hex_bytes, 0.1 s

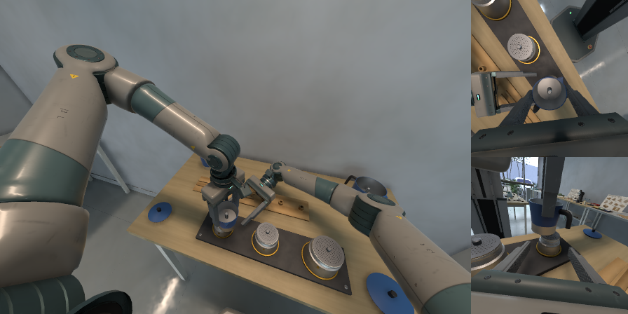R 1 578 351, -74 34 -57, -61 0 79, 98. L -31 487 296, 0 100 0, -67 0 -74, 83. Base. Camera 641, 0 63 77, 100 0 0

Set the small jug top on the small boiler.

7FE80581F8008008003B28008008008008008006C4800800800
